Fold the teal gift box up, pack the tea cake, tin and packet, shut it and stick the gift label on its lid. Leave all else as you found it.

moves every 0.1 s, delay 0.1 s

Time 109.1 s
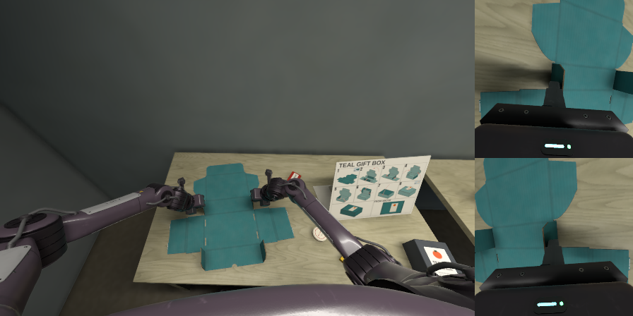C551 R520703350473593524596525511000e575621265 L459703343521593530596475512000e403595274

R476521496501500488500 L524520502498500513500
R482526496501500491500 L519526501499500509500
R489521497501500494500 L512522500500500506500
R495509498 L505509499
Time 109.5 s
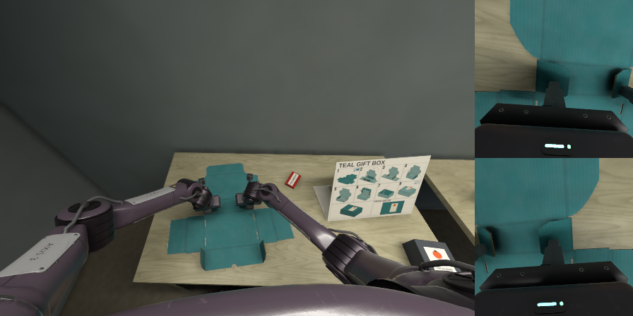C551 R509712348490596524599507511000e564621270 L470712344504596526599493512000e423600282

R498494499 L502494499
R497480499 L503480499
R497469499e509500498 L502468500
R497465498 L502465499
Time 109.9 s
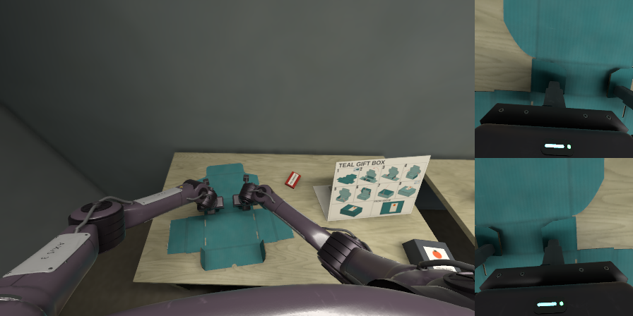C551 R507710348492597525599505512000e563621270 L472710344501596526599495512000e424600282

R501471486 L502471486e483489502
R507484465499500500500 L502484465499500500500
R518496455497499499500 L494495452497501500500
R530503457495498499500 L482502451494502500500
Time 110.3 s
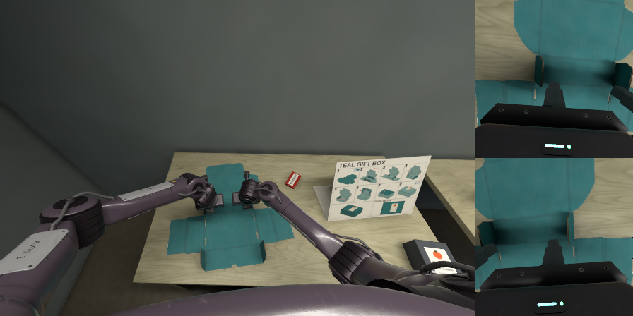C551 R507699344492596525599505512000e569623263 L473699340502596527599495512000e415596281

R539508469493498498500 L469507461492502500500e474496485
R546511482492498498500 L459511472492502500500e476493487
R548511492492497498500 L454511482492502500500e477491488
R548509497492497498500 L453509486492502500500e480491490
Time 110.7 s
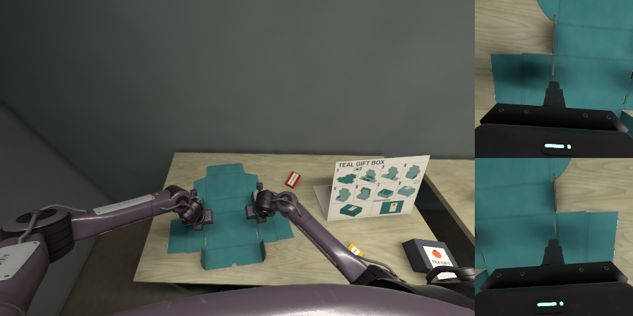C551 R524701328494599515599504514000e577624254 L460701321502599516600496509000e403595275

R548506500492498498500 L454506489492502500500
R547505501492498498500e506495513 L455504490492503500500
R544504502493498498500 L457504491492503500500
R542504502493498498500 L459504492492502500500
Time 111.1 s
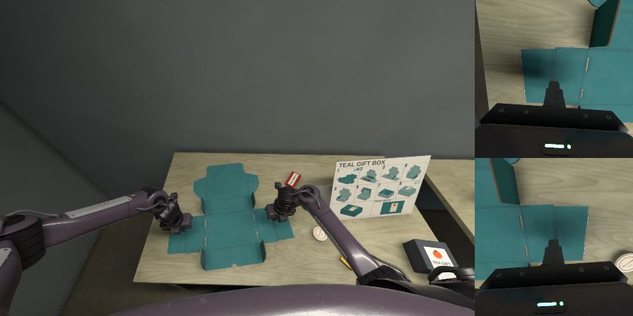C551 R545705328496600503598503518000e581622254 L440704315503600504600497506000e395590270

R540506502493498498500 L461505493493502500500
R536508502495498499500 L464508494496501500500
R527514502497499499500 L473514495498501500500
R515521501 L485521496
